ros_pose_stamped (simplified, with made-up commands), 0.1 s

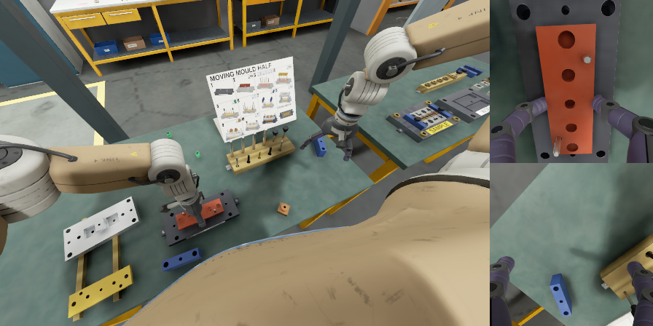R 287 -426 171, 0 0 -100, 69 72 0, 126, tips 0 -74 146, 0 74 147. L 312 38 40, 0 1 -100, 100 0 0, 46, tips 0 30 146, 0 -32 146. Base. Head -24 56. Camera 81 -32 625, 51 -23 -83, -41 -91 0
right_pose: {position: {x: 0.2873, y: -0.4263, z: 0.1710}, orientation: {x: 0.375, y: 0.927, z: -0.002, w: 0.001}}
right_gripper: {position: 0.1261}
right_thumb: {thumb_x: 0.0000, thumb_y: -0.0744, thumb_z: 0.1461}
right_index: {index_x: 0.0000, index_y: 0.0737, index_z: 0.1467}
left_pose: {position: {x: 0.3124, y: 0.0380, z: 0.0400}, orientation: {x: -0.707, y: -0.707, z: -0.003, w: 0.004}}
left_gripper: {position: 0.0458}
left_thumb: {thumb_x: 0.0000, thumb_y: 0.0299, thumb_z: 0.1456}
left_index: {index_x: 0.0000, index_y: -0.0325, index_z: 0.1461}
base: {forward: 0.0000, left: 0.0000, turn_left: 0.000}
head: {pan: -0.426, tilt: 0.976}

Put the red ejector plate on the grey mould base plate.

right_pose: {position: {x: 0.2878, y: -0.4265, z: 0.1708}, orientation: {x: 0.375, y: 0.927, z: -0.002, w: 0.001}}
right_index: {index_x: 0.0000, index_y: 0.0736, index_z: 0.1468}
left_pose: {position: {x: 0.3118, y: 0.0377, z: 0.0387}, orientation: {x: -0.708, y: -0.707, z: -0.003, w: 0.003}}
left_gripper: {position: 0.0313}
left_thumb: {thumb_x: 0.0000, thumb_y: -0.0045, thumb_z: 0.1308}
left_index: {index_x: 0.0000, index_y: 0.0179, index_z: 0.1208}
base: {forward: 0.0001, left: -0.0001, turn_left: 0.000}
